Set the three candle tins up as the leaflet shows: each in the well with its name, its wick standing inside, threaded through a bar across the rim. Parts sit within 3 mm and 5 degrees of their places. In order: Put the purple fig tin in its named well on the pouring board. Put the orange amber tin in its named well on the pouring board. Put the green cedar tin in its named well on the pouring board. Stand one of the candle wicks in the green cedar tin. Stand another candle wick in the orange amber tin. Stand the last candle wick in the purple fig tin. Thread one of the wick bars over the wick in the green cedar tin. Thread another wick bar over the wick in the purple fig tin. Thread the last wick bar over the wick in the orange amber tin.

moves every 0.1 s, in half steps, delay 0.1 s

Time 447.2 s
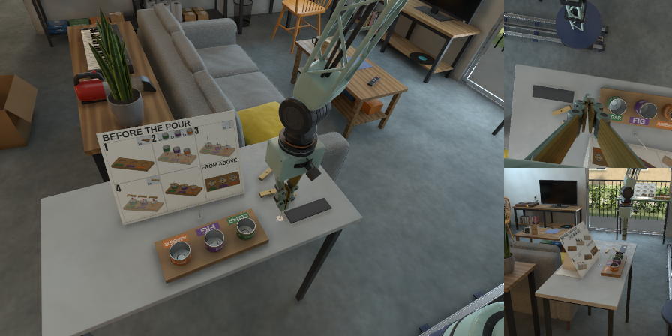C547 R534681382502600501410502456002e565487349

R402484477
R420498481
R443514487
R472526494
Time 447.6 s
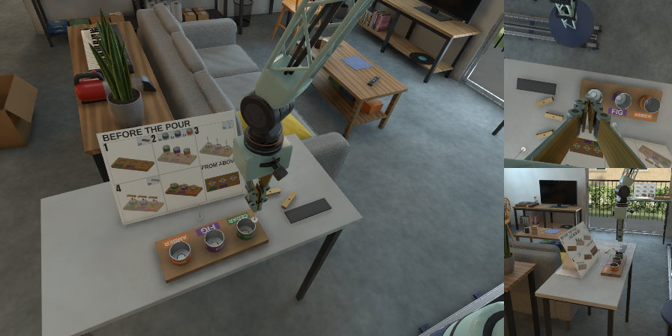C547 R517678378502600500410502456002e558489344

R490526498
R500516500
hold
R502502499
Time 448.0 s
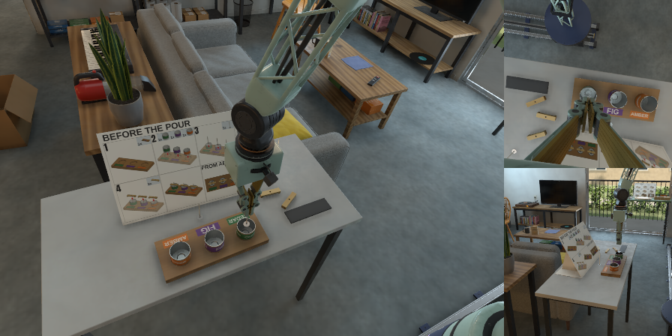C547 R513682377500600500410500456002e555492345

hold
hold
hold
R500514500
R499530503
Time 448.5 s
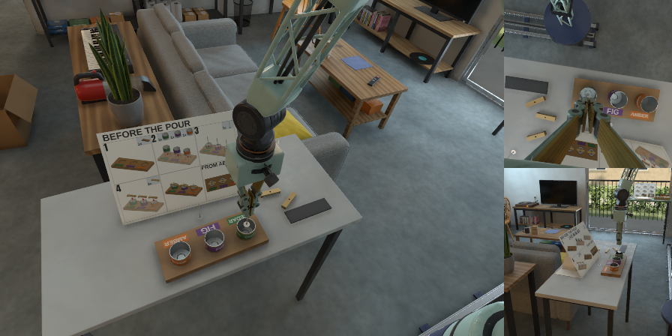C547 R513683377500600500410500456002e555492345

R499552503
R500558500
R500552500
R500532500
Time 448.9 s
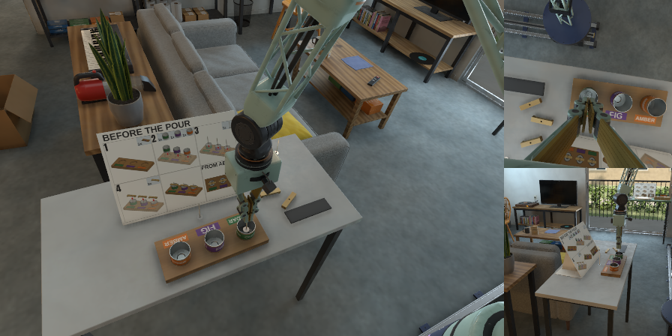C547 R513693377501600499410500456002e548501350

R500514500
hold
hold
R500500500500500500514
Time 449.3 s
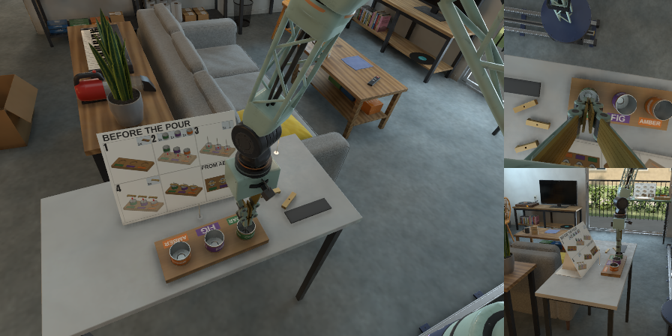C547 R513696377500600500410500456002e548502351

hold
hold
hold
R502496499
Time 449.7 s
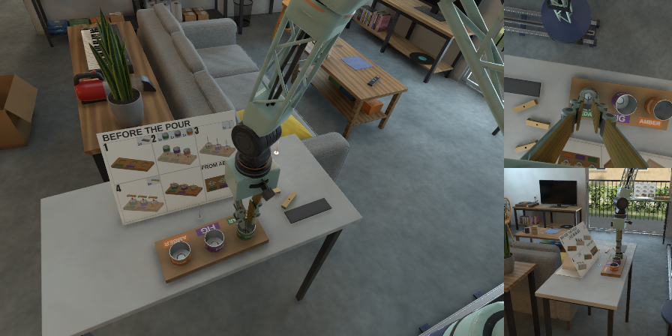C547 R513696377500600500410500456020e548502351

R500486500
R501472502
R502448508
R505432518500500500508
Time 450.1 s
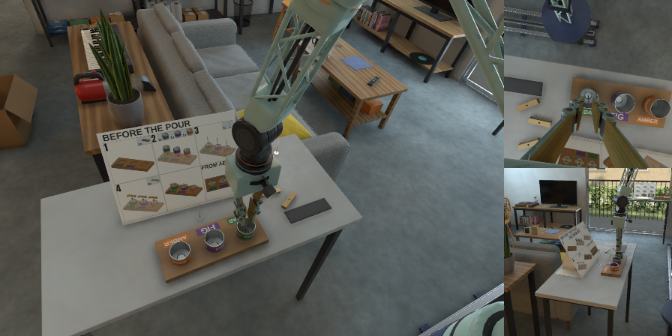C547 R513692377500600500410500456020e549500350

R512434548
R519452578
R523476603
R527492608
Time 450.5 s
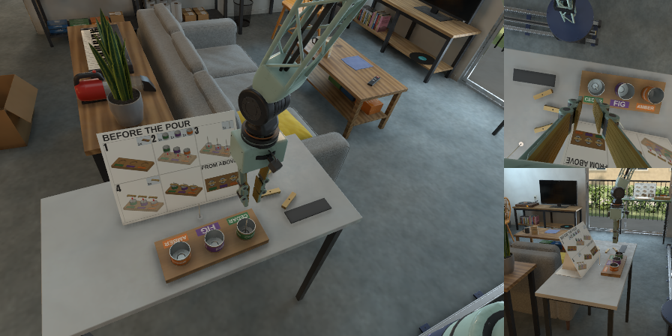C547 R517679392500600500410499456028e561492353

R526504610
R529508611
R530508609
R532510608
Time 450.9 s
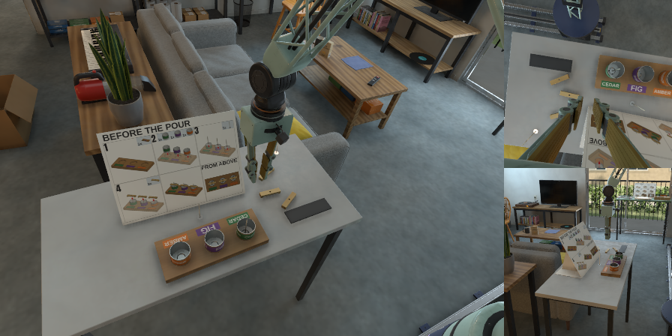C547 R523680415500600498410499456028e567498367

R533508609
R534508608
R536508608
R538510607
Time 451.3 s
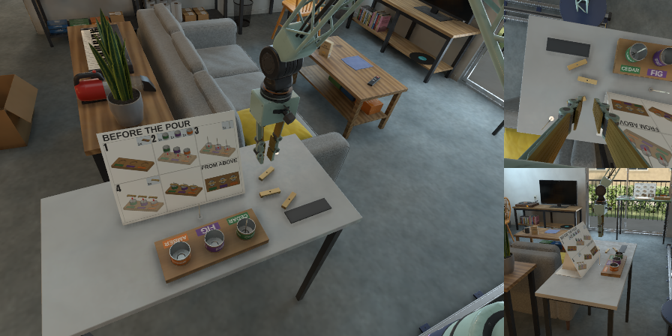C547 R529681434500600498410499456028e571503376

R540510606
R538510607
R540510606
R539512604
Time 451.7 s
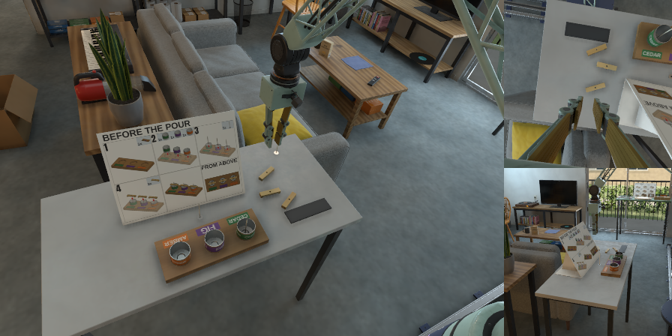C547 R537683457500600498410499456028e577511388

R535520592
R527526578
R518530547
R506528520
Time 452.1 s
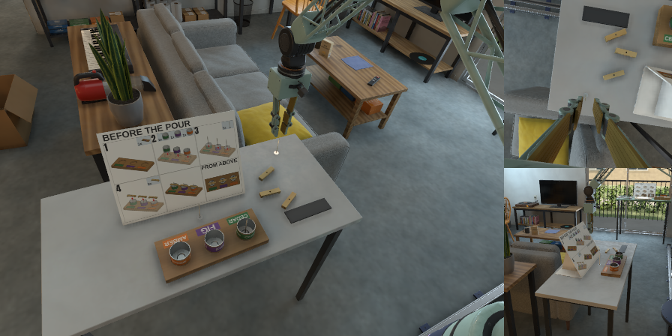C547 R544688475500600498410499456028e583523400

R501516502
R500506500
R500502500
hold
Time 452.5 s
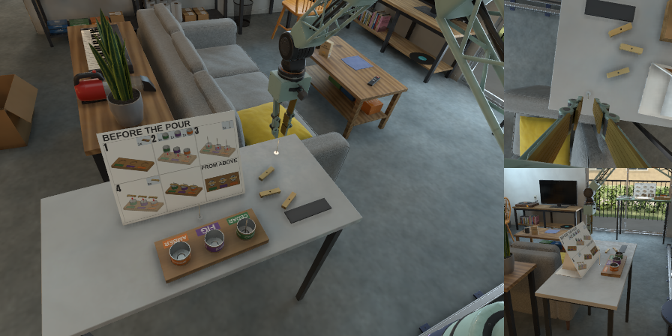C547 R544690476500600500410500456028e583523400

hold
R502508499
R502518499
R501532502
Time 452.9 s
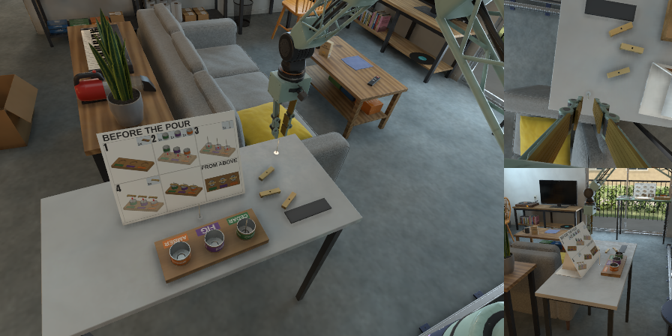C547 R544691476500600500410500456028e582523401

R501540502
R500536500
R500524500
R500512500
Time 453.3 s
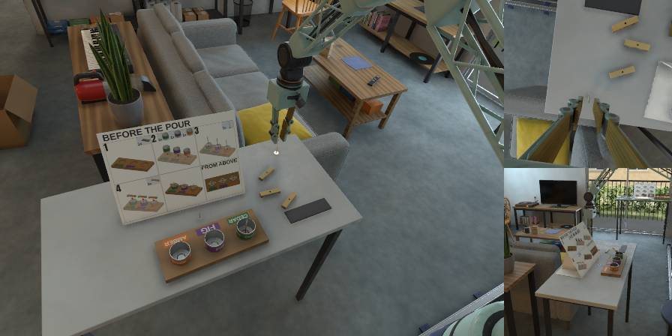C547 R544699476500600500410500456028e581529403

R500506500
hold
hold
R500500500500500500472
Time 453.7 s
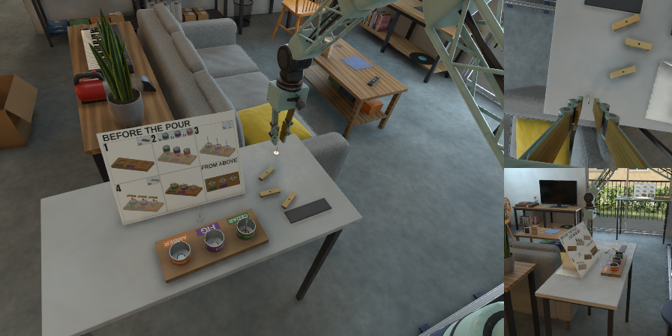C547 R544700476500600500410500456028e581529404

hold
hold
hold
hold
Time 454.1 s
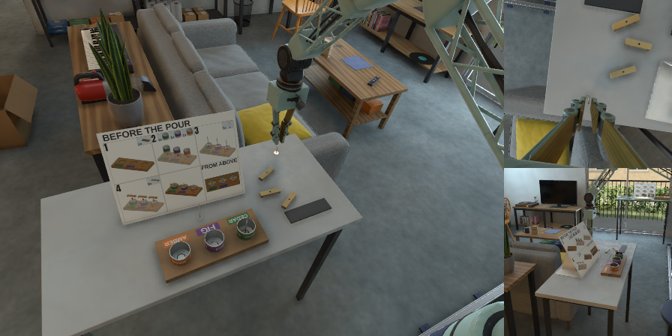C547 R544700476500600500410500456003e581529404

hold
R500498500
R500486500
R497474495
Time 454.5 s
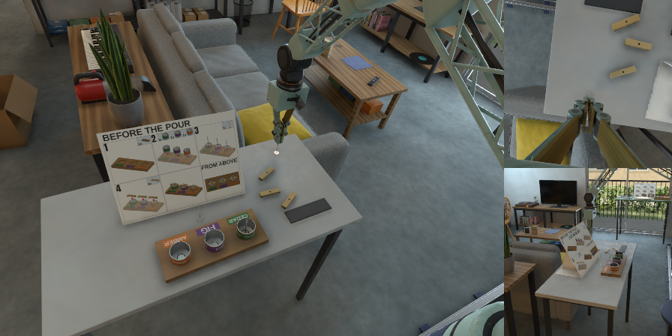C547 R544699476500600500410500456002e581529404

R491464473
R479462448
R469464419
R463474400
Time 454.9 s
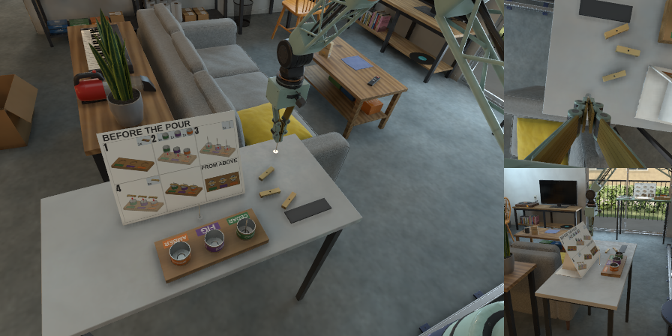C547 R541692468499600501410500456002e581522399

R460482394
R458484393
R456486394
R456488394
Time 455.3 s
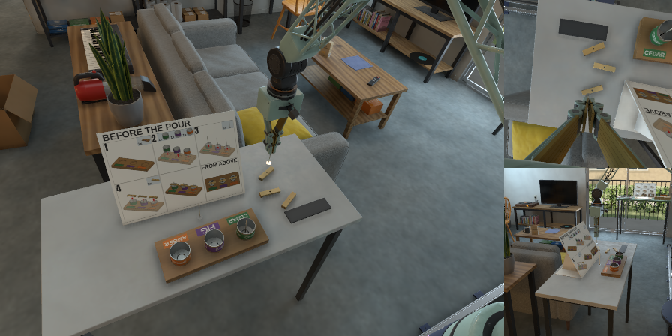C547 R533688446500600502410501456002e574511386

R451488397
R447488399
R442488402
R440488403
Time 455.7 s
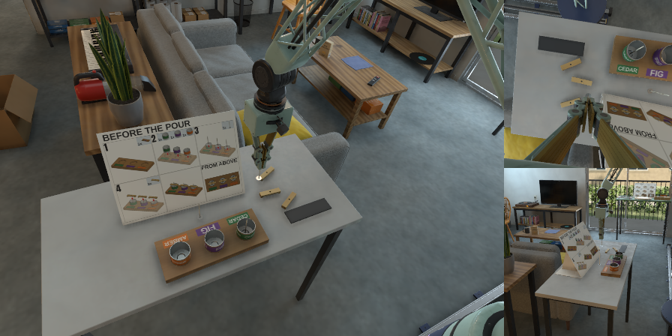C547 R521685422500600502410501456002e564503370

R436488403
R431488407
R429488411
R427488412
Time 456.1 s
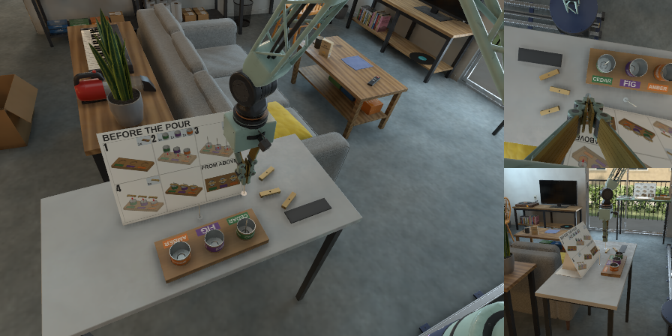C547 R507682402501600501410501456002e555500358

R427488412
R427488412
R425488413
R425488413
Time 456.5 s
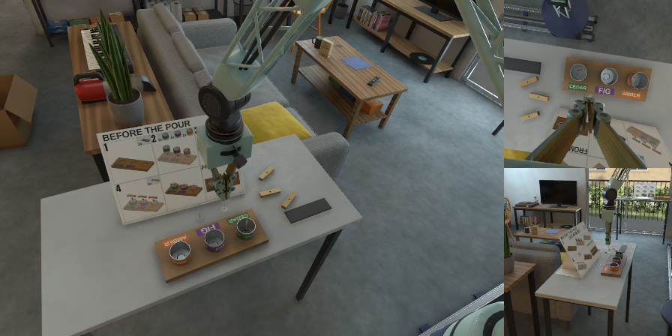C547 R493680386501600501410501456002e549499348

R425488413
R427488412
R427490412
R429496415
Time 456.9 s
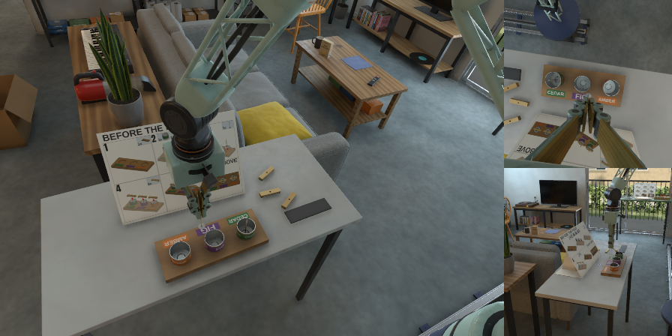C547 R476677365501600501410501456002e539499332

R440508430
R454518447
R476526472
R491528491
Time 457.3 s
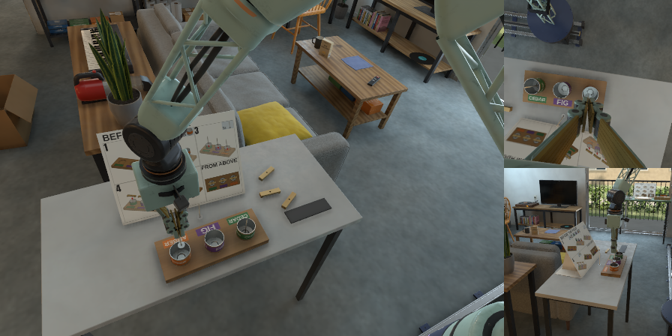C547 R466680354501600501410502456002e532502325

R499520503
hold
hold
hold
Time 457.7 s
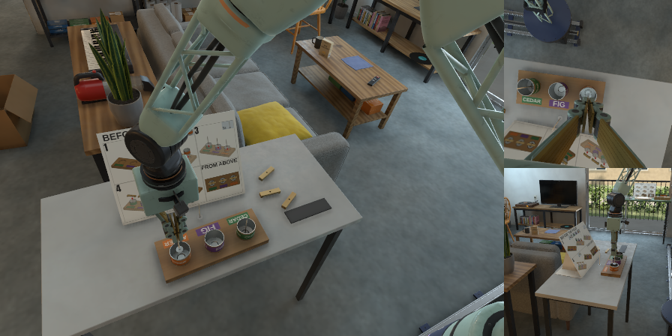C547 R466683354500600500410500456002e531504326

hold
R500514500
R500530500
R498552501
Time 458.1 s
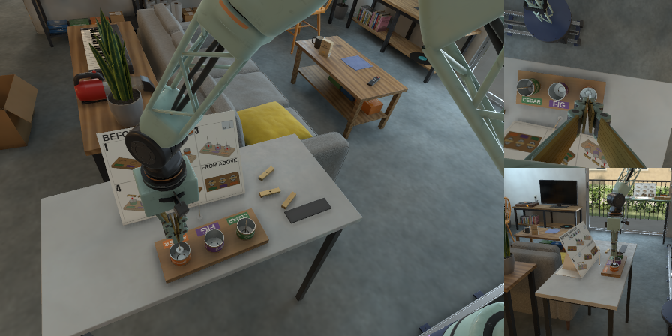C547 R466686354500600500410500456002e530506327

R498560501
R501550502
R501532502
R502512499
